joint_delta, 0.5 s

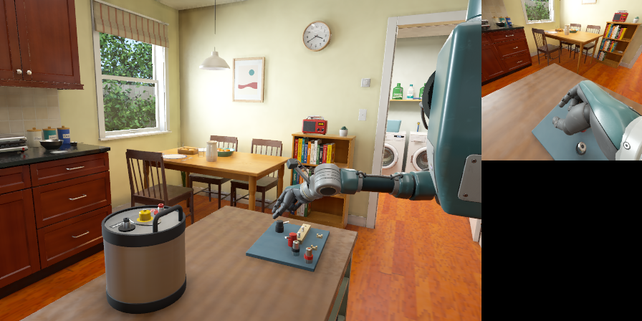R joints -17 49 -1 119 1 -61 110, 481 -365 961, 56 21 -80, 43 -90 6, 12, tips 15 28 125, 15 66 125, 6 44 74, -10 41 66, -21 39 60. Torso joints 827. Base. Camera 147 521 1310, 46 -87 -19, -88 -47 2

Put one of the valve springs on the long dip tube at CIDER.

R345432631414443651604501t500500500i500500500m500500499r500500500l500500500 B500500500
